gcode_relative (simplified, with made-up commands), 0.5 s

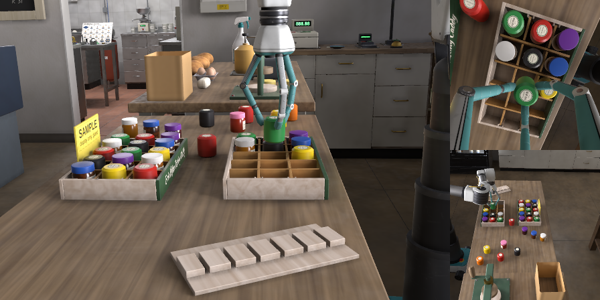R 406 144 117, 0 0 -100, -99 14 0, 40, tips 0 -25 198, 24 14 199, -23 13 199. Base. Camera 332 1199 351, 16 -95 -27, -99 -16 -3

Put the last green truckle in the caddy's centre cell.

G91 G1 X2.0 Y1.6 Z-49.9 A0.4 B-0.8 C-0.3 S25.1
M100 (thumb) 0.0 -9.6 4.2
M100 (index) 10.1 5.1 3.9
M100 (middle) -9.5 6.6 4.6
M100 (base) 0.0 -0.3 0.0
